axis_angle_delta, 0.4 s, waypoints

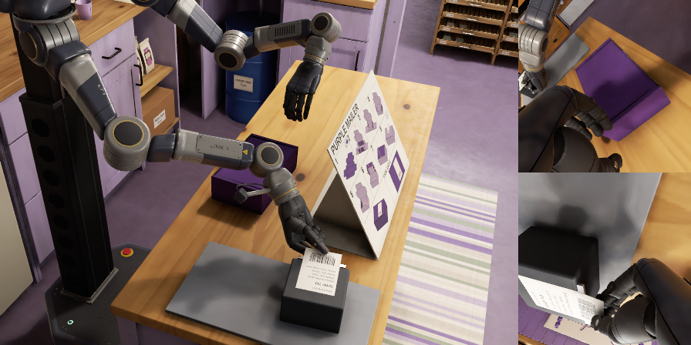R 754 -290 987, 87 -49 0, 0 0 -100, 0, tips 15 38 125, 24 53 126, 6 52 126, -10 40 66, -22 39 60. L 551 156 1042, 0 0 -100, 17 99 0, 30, tips 15 -24 124, 21 -69 125, 4 -69 125, -13 -70 122, -27 -72 109. Base. Camera 897 -1153 1810, -26 77 -59, 94 35 4

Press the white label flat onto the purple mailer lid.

right position: 0.0 0.0 0.0; rotation: 0.03 -0.21 -0.98 0.4; thumb: 0.2 1.5 -0.6; index: -0.2 -0.8 -0.4; middle: 0.0 -0.6 -0.5; ring: 0.0 0.0 -0.3; little: 0.1 0.0 -0.3
left position: 0.0 0.0 0.0; rotation: 0.60 0.52 0.60 0.3; gripper: 3.0; thumb: 0.0 0.0 0.0; index: 0.0 0.1 0.0; middle: 0.0 0.0 -0.1; ring: 0.0 0.0 0.0; little: 0.0 0.0 0.0
base: 0.0 0.0 0.0
